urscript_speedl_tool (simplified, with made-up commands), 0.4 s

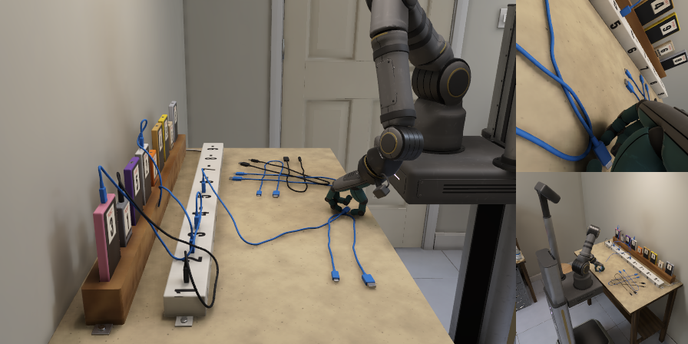R 196 424 960, 11 97 23, -85 -2 53, 10, tips 14 23 91, 15 55 92, 5 36 62. Base. Camera 1243, 0 33 95, 100 -1 0

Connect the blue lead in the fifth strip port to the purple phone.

speedl(in_tool([0.002, 0.002, -0.001, -0.03, 0.00, 0.00]), a=5)
rq_move(237)
set_thumb([-0.001, 0.015, 0.000])
set_index([0.003, -0.013, -0.001])
set_middle([0.000, 0.000, 0.000])
set_base([0.000, 0.000, 0.000])
